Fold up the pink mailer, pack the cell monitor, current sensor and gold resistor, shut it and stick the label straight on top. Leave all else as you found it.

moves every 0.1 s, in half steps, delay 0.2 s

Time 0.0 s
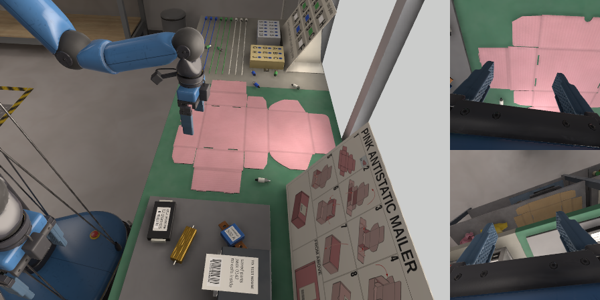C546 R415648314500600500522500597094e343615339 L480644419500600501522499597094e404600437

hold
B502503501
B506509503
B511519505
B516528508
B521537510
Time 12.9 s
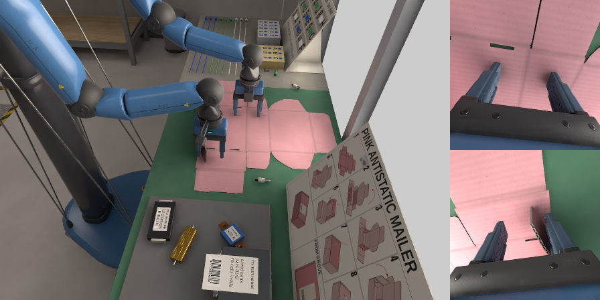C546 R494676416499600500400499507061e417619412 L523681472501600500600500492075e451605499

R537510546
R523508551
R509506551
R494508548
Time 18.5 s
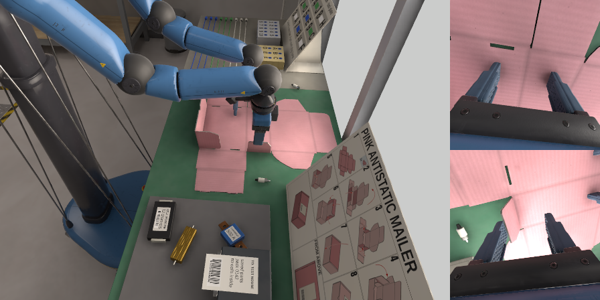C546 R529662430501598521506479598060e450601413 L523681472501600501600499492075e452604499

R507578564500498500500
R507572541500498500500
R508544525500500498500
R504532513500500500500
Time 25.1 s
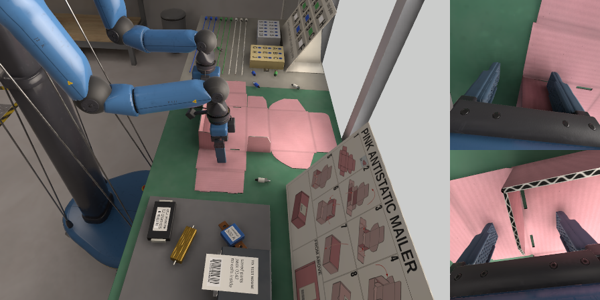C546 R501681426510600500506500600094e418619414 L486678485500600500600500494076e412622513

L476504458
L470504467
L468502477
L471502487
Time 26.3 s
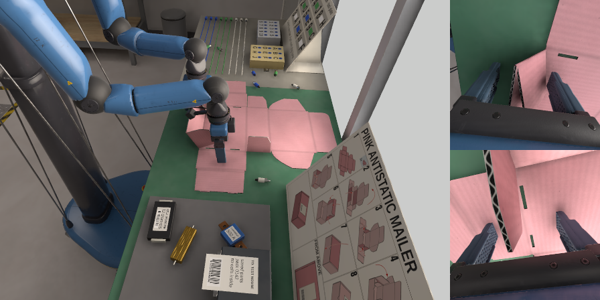C546 R501681426510600500506500600094e418619414 L481678477500600500600500494076e410622512

L540460505
L541456501
L541462503
L537474504
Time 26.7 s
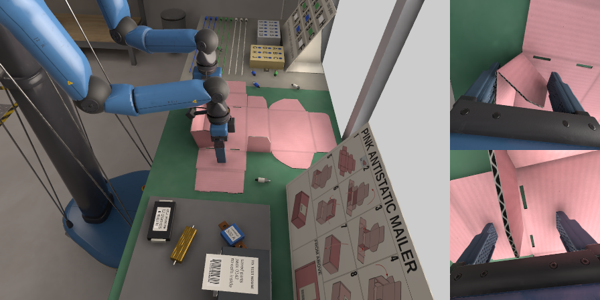C546 R501681426510600500506500600094e418619414 L489670479500600500600500494076e417621510

L529484501
L516486501
L507480507500498500500
L515470526500492500500
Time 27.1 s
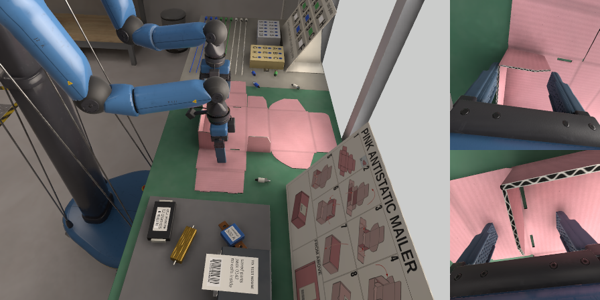C546 R501681426510600500506500600094e418619414 L495665480500600500600500494076e422620509

L526468544500480502500
L551484546500456502500
L568504541500434502500
L573514532500424502500
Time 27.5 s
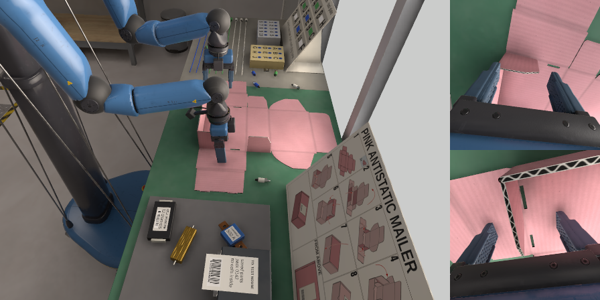C546 R502681426510600500506500600094e418619414 L500659488500600499599500513076e426619510

L571518524500424502500
L570524514500422500500
L568532504498422500500
L564536495496422503500
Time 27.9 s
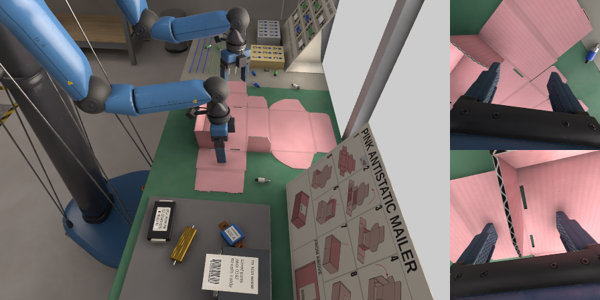C546 R502681426510600500506500600094e418619414 L515663494499600499575501566076e438614510

L563538491496422503500
L563540491496422503500
L557538492496428503500
L537522493498456500500
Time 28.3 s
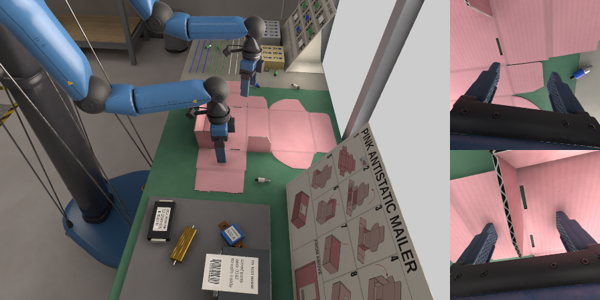C546 R502681426510600500506500600094e418619414 L528671493499600496525505597076e451606509

L515508495
L503504495500498498500
L502504498
hold
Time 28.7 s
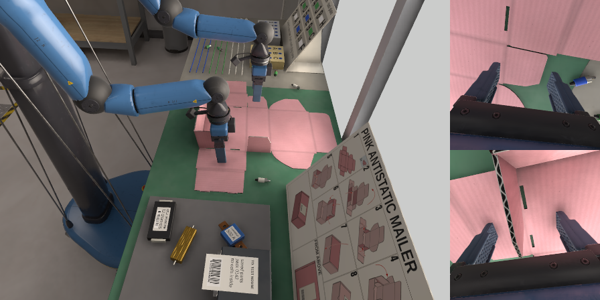C546 R502681426510600500506500600094e418619414 L532673492500600494505506600076e455603508

hold
hold
L504504497
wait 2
L504504499
hold
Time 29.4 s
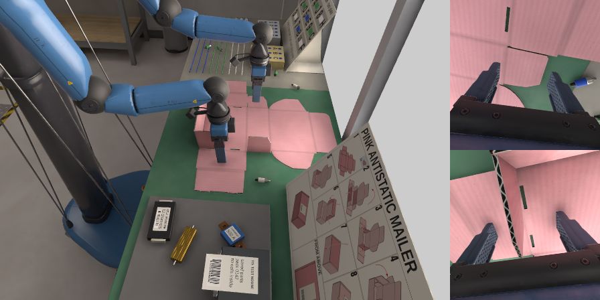C546 R502681426510600500506500600094e418619414 L532674492501600494505506600076e455604508

hold
L504512499
L506522499500502502500
L506526499
L506526499
L506526497500500502500
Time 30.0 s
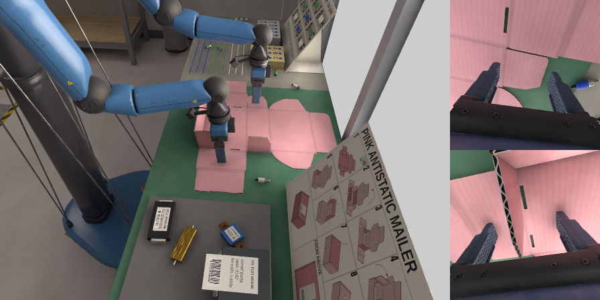C546 R502681426510600500506500600094e418619414 L532677492500600494506506600076e456602508

L503522495
L503516491
L504508489
L504508487
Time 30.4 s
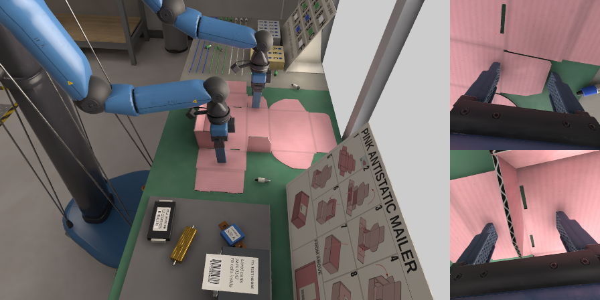C546 R502681426510600500506500600094e418619414 L532681491499600495506505600077e458601508

L504506487
hold
L504504489
L504498489
